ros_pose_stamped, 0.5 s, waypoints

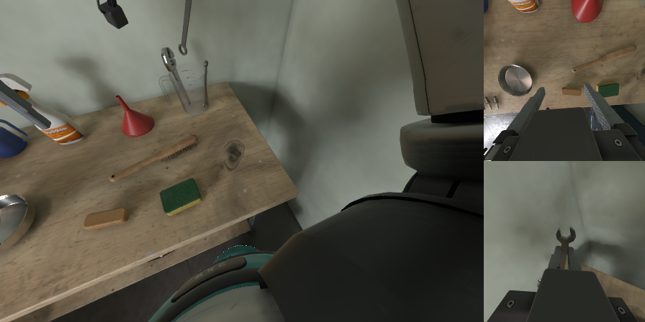R 557 -110 359, 66 -65 -37, -74 -51 -43, 13. L 409 261 234, 0 0 -100, 0 -100 0, 80. Camera 75 -27 431, 51 -21 -83, -39 -92 0
right_pose: {position: {x: 0.5571, y: -0.1104, z: 0.3593}, orientation: {x: 0.670, y: -0.489, z: 0.553, w: 0.081}}
right_gripper: {position: 0.0130}
left_pose: {position: {x: 0.4094, y: 0.2605, z: 0.2345}, orientation: {x: -1.000, y: 0.000, z: 0.000, w: 0.000}}
left_gripper: {position: 0.0800}

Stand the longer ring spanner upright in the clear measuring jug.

right_pose: {position: {x: 0.5956, y: -0.0561, z: 0.3357}, orientation: {x: 0.741, y: -0.250, z: 0.608, w: 0.136}}
right_gripper: {position: 0.0002}
left_pose: {position: {x: 0.4095, y: 0.2606, z: 0.2344}, orientation: {x: -1.000, y: 0.000, z: 0.000, w: 0.000}}
